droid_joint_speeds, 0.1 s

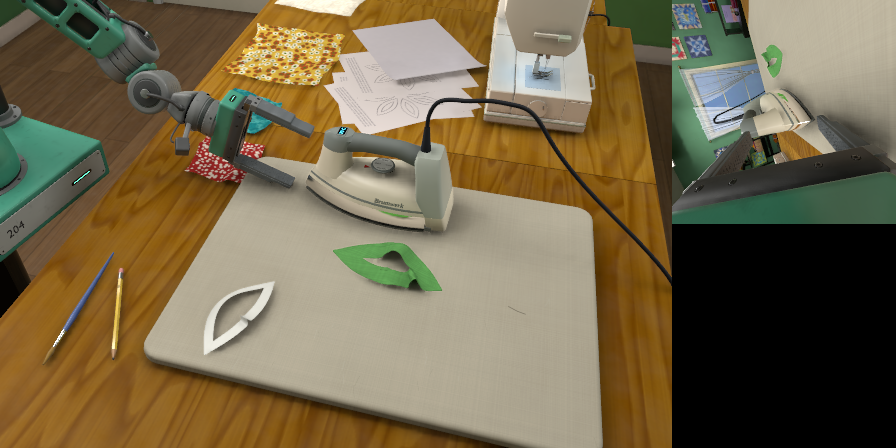R joints -39 -3 37 112 32 -31 118, 592 222 88, 93 16 -32, -32 -6 -95, 110. Torso joints 501. Camera 1036 -546 730, -32 67 -67, 90 43 0

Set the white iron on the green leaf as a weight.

[0.16, -0.19, -0.22, 0.12, -0.40, 0.26, -0.85, 0.00, 0.000]
